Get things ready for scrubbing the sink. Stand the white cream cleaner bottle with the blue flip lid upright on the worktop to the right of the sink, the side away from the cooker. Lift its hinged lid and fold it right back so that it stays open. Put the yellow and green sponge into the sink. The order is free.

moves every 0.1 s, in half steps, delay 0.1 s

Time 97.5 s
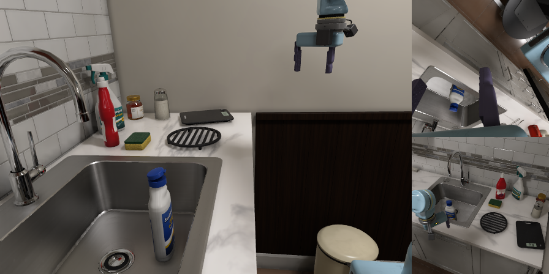C521 R576532439501600501575500434072e599473361

hold
B500496500
B500486500
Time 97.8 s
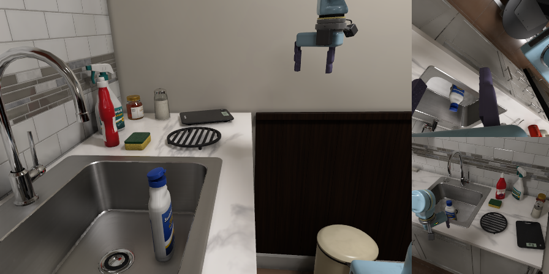C521 R576532439501600501575500434072e599473361

B501472500
B501459499
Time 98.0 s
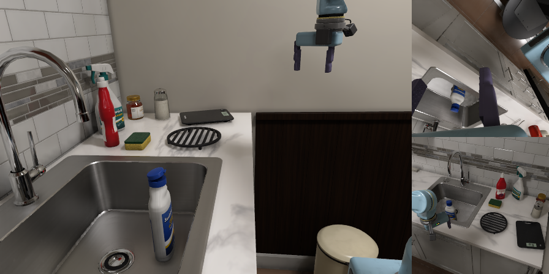C521 R576532445501600501575500434072e599473366

B501449499
B501444499
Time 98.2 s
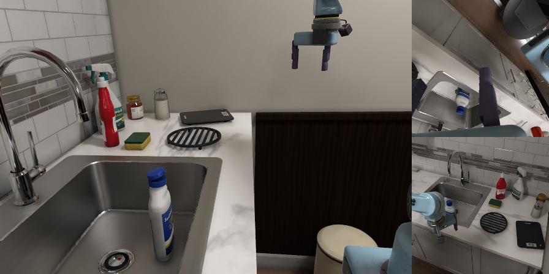C521 R578532455500600501575500434072e601473377

B501441500
B502443500
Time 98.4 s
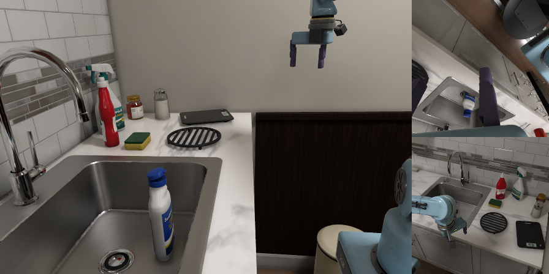C521 R580532468501600501575500434072e603473390

B502448500
B501457499
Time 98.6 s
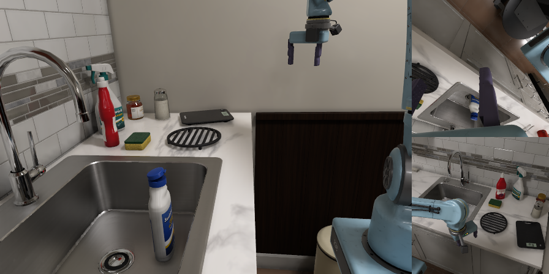C521 R581533480501600501575500434072e604473401

B500468499
B500481500
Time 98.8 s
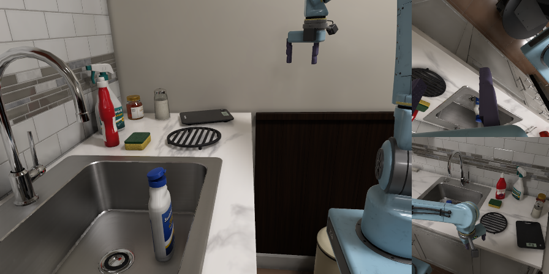C521 R583532488501600501575500434072e605473409

hold
hold
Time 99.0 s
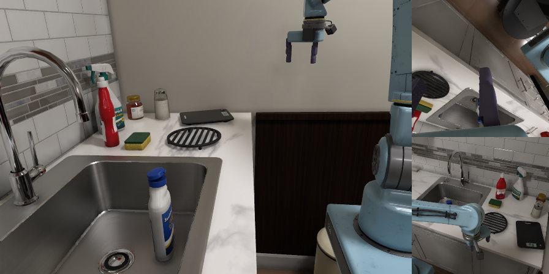C521 R583532490501600501575500434072e605473411

hold
hold
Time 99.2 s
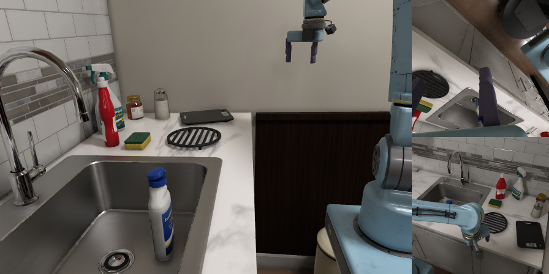C521 R582532489501600501575500434072e605473411

hold
hold
R484506500502498499500
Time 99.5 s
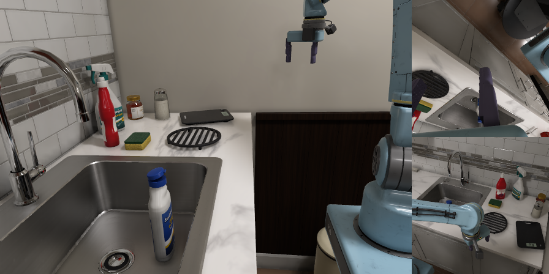C521 R583532489501600501575500434072e605473411

R465514499504494499500
R441522497507490498500
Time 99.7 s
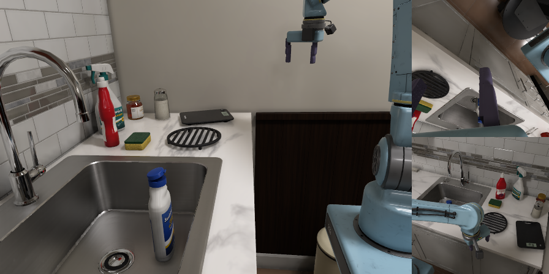C521 R580533489501600502576501435072e605473411

R422528498509486496500
R407532498510484494500
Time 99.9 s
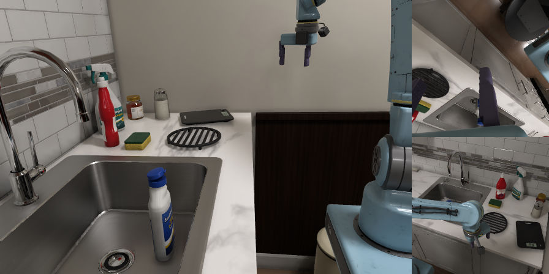C521 R573536489502600505578502438072e603473412

R402534497512484495500
R404536497511484497500
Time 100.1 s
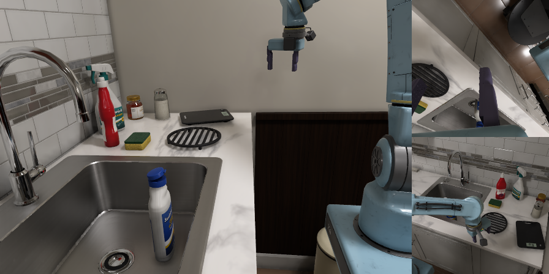C521 R563540489504600509582502443072e601474416

R404536497511484497500
R404534497512484495500
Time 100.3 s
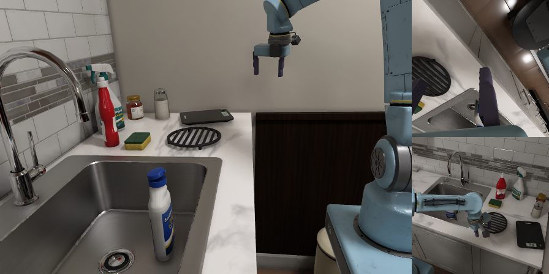C521 R552544488504599513585503448072e598475420

R400534496512484495500
R402534497511484497500e461524552
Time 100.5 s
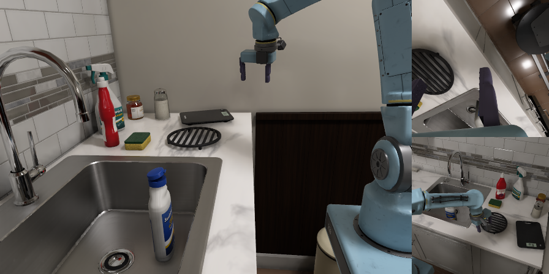C521 R541547488506598518588503453072e594477425

R401536498511484497500
R401536498511484497500
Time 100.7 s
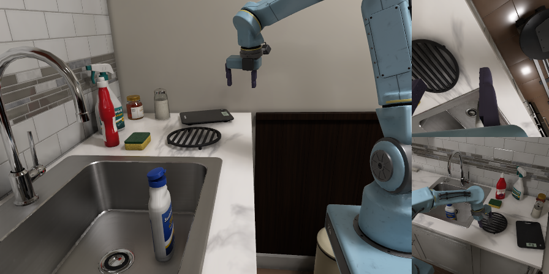C521 R531551488506597522591504459072e589481431

R402534497512484495500
R402534497509486496500
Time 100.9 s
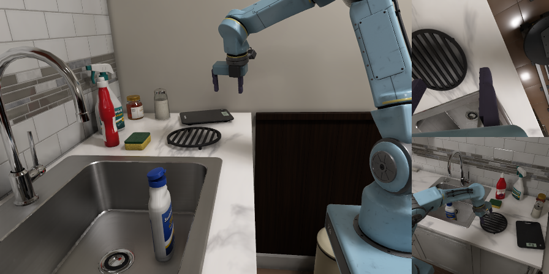C521 R520555488506596526593504465072e582484435

R402536497509488498500
R400536496509488498500
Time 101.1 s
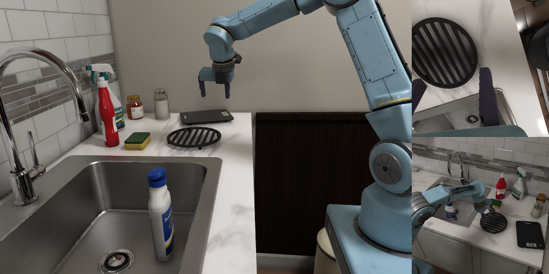C521 R509559487506595529595503469072e574488439

R400534494509488496500
R402534495507490496500
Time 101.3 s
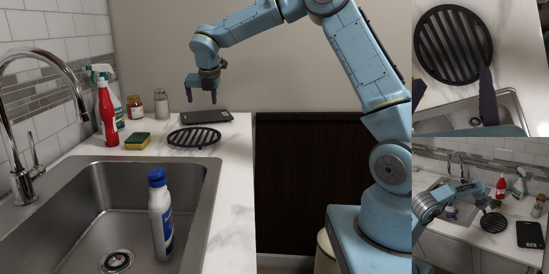C521 R498563487506594533596503474072e566493441

R400536496507490498500e419556516
R402534497507488498500e422560512
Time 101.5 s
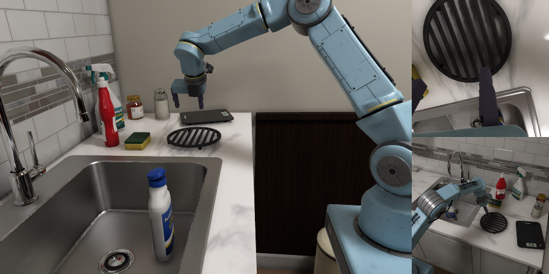C521 R487567486506593535597502477072e556499443

R404534497509488498500
R402534495509488498500
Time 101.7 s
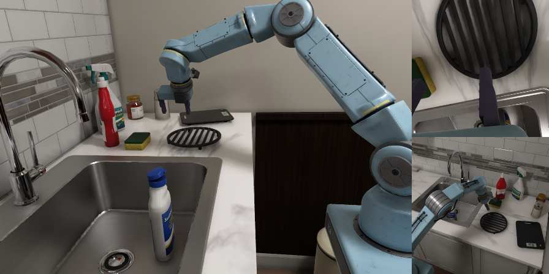C521 R476570486505592538598502482072e547506443

R404534495507490498500
R408532496507490498500
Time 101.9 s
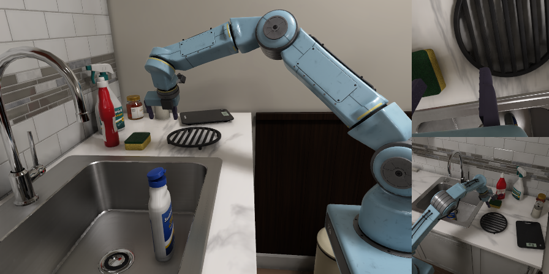C521 R466574485505591541599501486072e538514441

R414530496507490498500
R435522495506492500500
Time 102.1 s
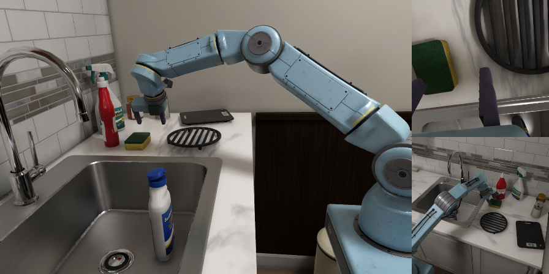C521 R456578485504590543599500489072e529523438

R459514499
R479506501502498501500
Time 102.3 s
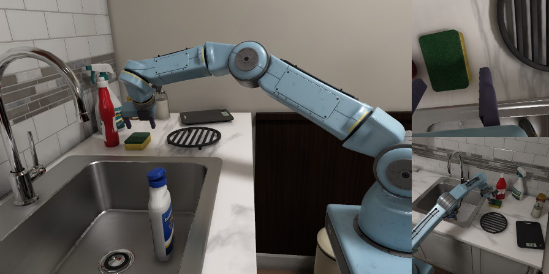C521 R450580485503589545600500492072e524528436

hold
hold
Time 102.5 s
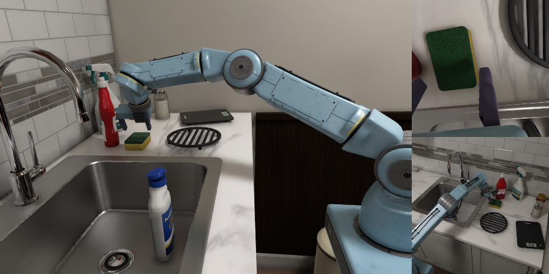C521 R448581485503589545600500492072e524529436

hold
R496516507500502500500
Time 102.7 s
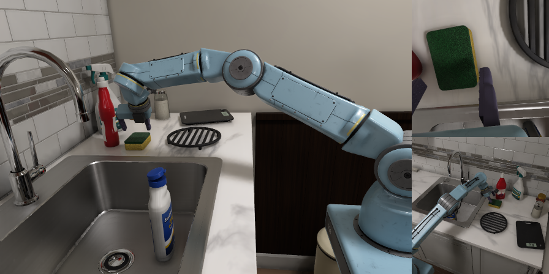C521 R448580485503589545600500492072e524529436

R491532512500506500500
R489542511500506500500
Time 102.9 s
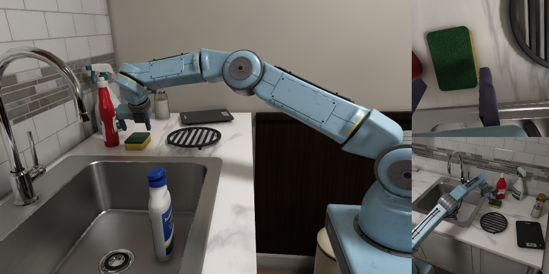C521 R448583486504589545600500491072e522533436

R494542507500504500500
R497538503
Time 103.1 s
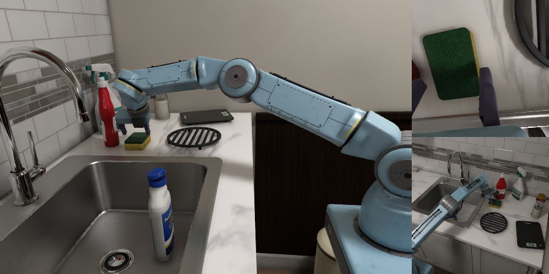C521 R446587487505589545599500489072e520536436

R499538502
R500528500
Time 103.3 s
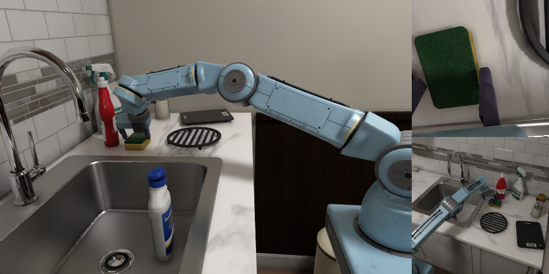C521 R446592487505589545599500488072e520538437

R500520500
hold
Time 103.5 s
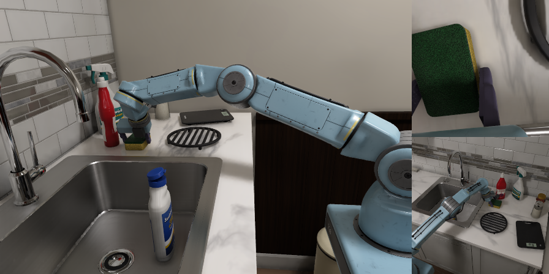C521 R446594487505589545599500488072e520539437

hold
R500498500500500500468
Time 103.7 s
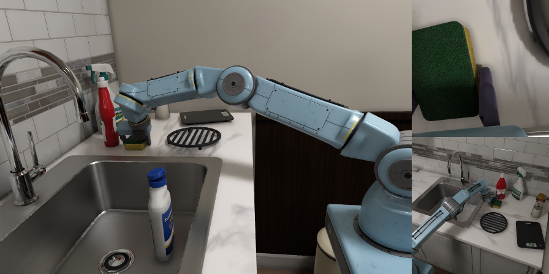C521 R446595487505589545599500488072e520539437

R500500500
hold
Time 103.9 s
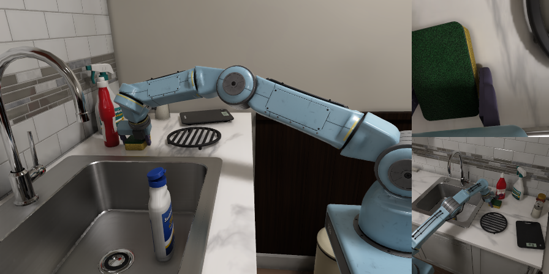C521 R446595487505589545599500488070e520539437

hold
hold
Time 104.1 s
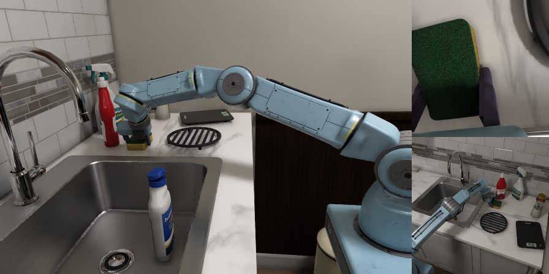C521 R446595487505589545599500488052e520539437

hold
R502498501
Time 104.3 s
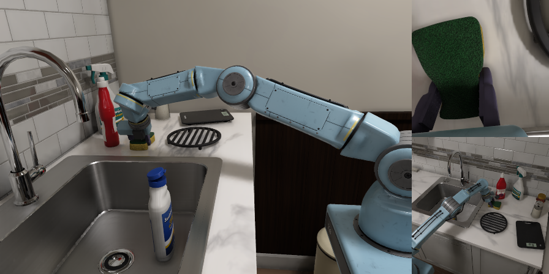C521 R446595487505589545599500488042e520539437

R505484497
R512466493500500500497e515470504
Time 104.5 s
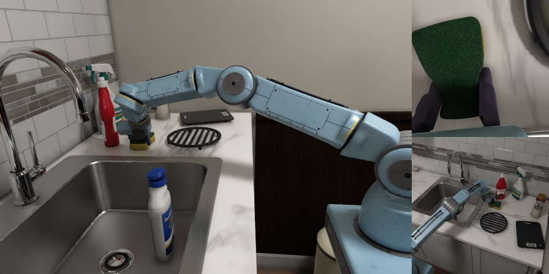C521 R446595487505589545599500488042e520538437

R524448486e529446508
R534440482
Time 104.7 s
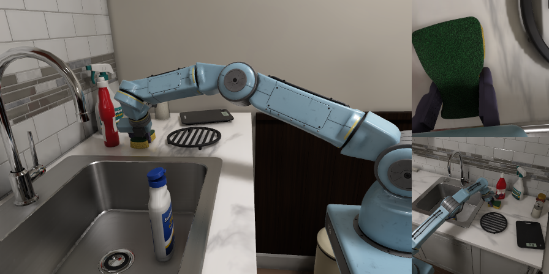C521 R448590486505589545599500488042e524532438

R530448481
R522464487
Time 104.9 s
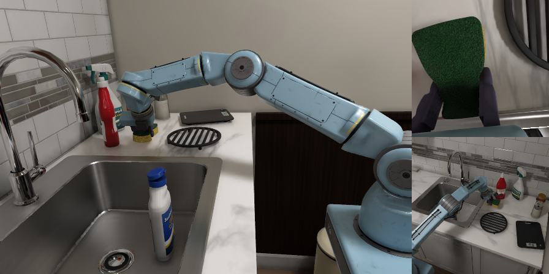C521 R452583484505589545599500488042e527525438

R510482492
hold
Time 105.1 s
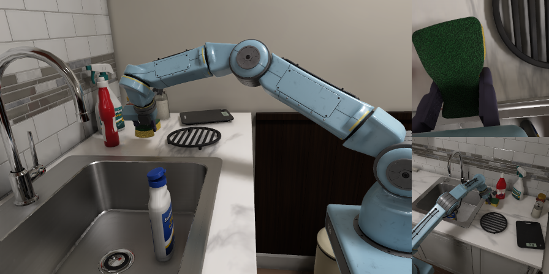C521 R454580483505589545599500489042e529522438

hold
hold
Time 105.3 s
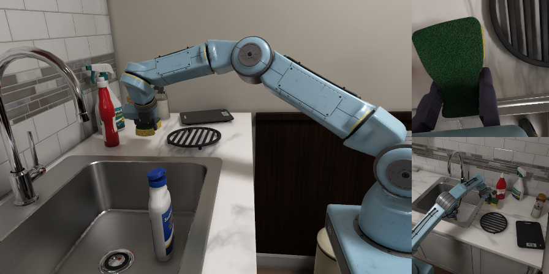C521 R454580482505589545599500489042e529522438

R500500492500496500500
R499500479500488500500
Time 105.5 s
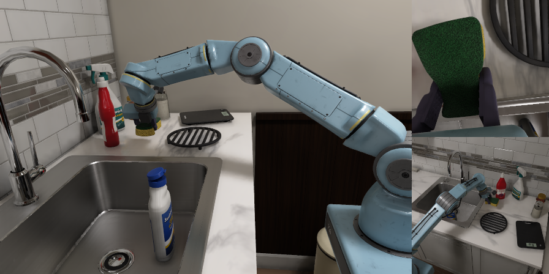C521 R454580482505589545599500489042e529522438

R499500465498478499500
R500500454499470498500
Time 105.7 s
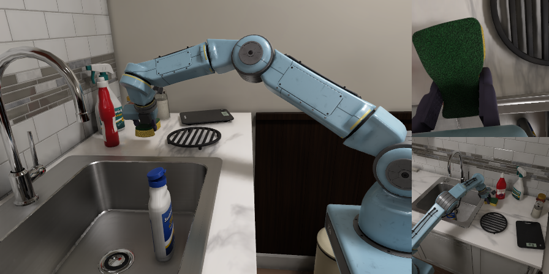C521 R454580479502589545600500495042e531519437

R499502448499466498500
R499502442496464499500
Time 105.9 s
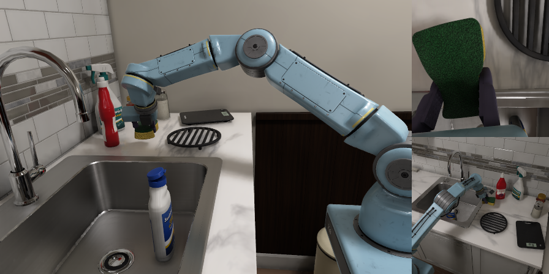C521 R453580474498589545600499507041e533515437

R497502441496464499500
R499500442499464498500e522478502
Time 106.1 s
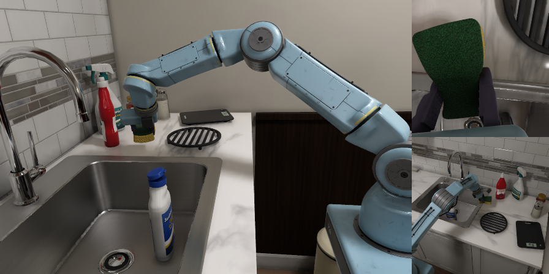C521 R453580468492590543598499520041e536512436

R499500442499464498500e520480503
R499502442496462499500e519480499
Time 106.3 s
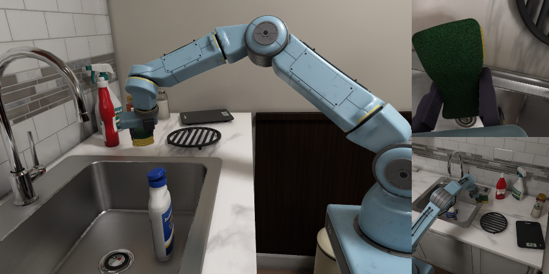C521 R453580461487590541594498534042e538510436

R497502443496464499500e515484498
R498504444497464497500
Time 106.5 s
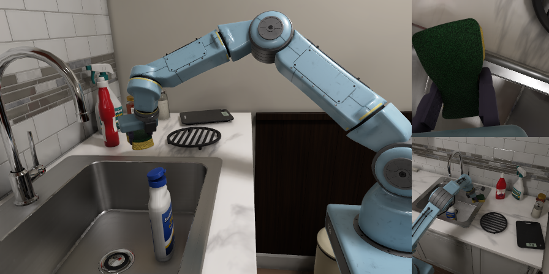C521 R453581455481591538588499547041e540508436

R496504445499464498500
R495508447498464499500
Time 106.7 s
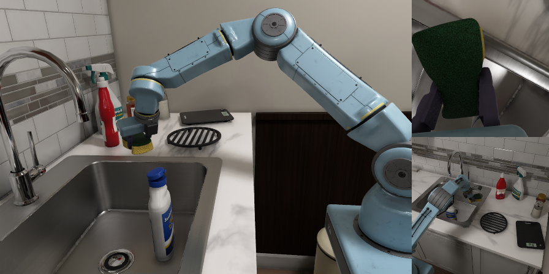C521 R452581449477591534581498558041e541507436

R493514455496464499500
R490520460496464499500
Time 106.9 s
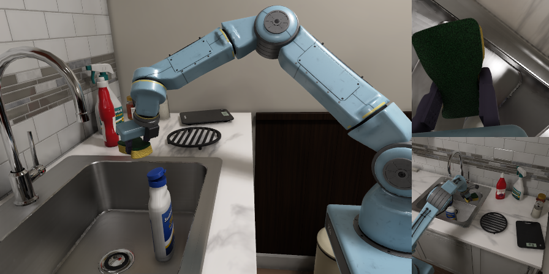C521 R452582443473591530573499569042e542506436

R482538460499466498500
R471556461499470498500
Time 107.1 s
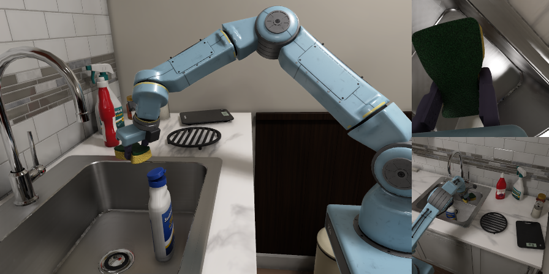C521 R451584439470592525563499578041e540508437

R461576475498476499500e459558516
R456590493498482499500e454572519
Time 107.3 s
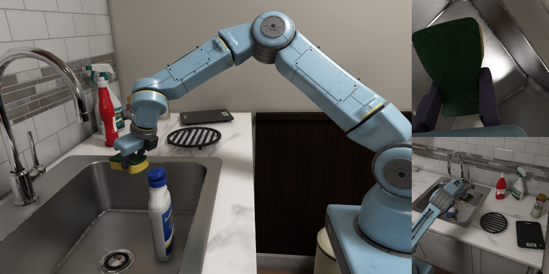C521 R447591435468592522554499584042e536514438

R452598502498484499500e449580513
R451598504500484500500e452582510
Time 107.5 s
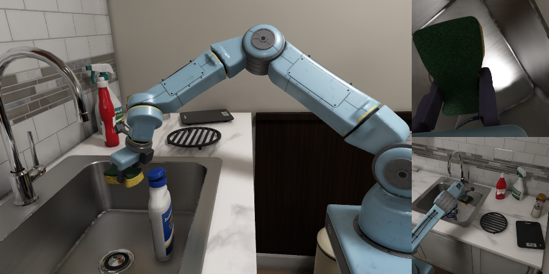C521 R442601434467593519549499587042e530523440

R453598506500484500500
R455592505498484499500
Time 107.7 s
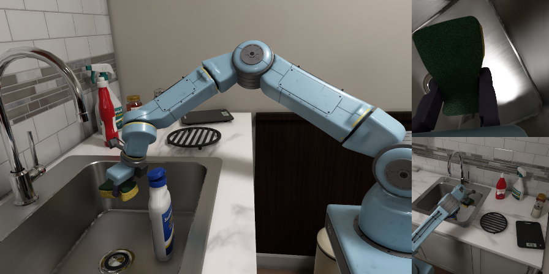C521 R437612435466593517543499590042e525532441

R462578504498486499500
R472564505500490500500
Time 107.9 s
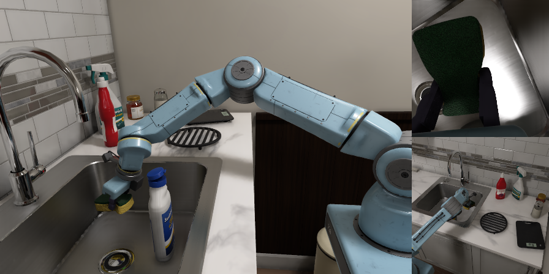C521 R432622435466593514538500593042e521541440

R482552504500494500500
R490544499
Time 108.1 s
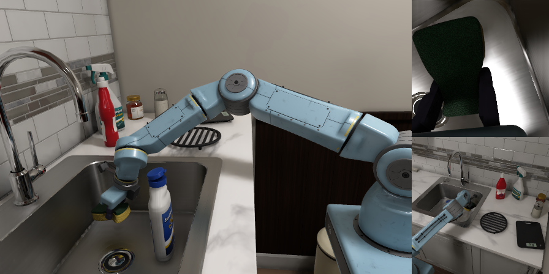C521 R430629436465593513535500594041e519546440

R496538501
R499532502
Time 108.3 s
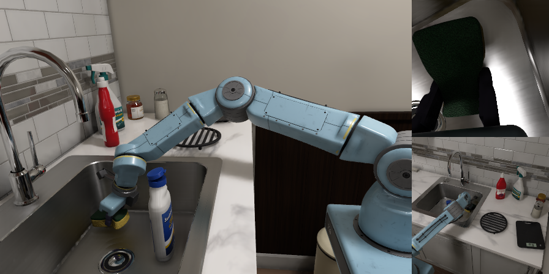C521 R429633436465593513534500594042e518549440

R500520500
hold
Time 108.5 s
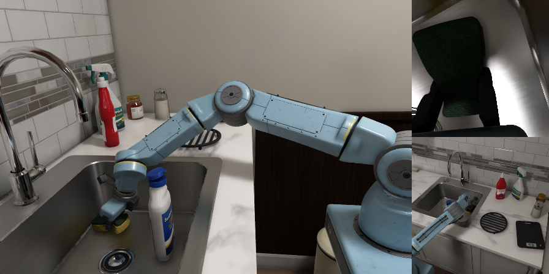C521 R429636436465593513535500594041e517551440

hold
hold
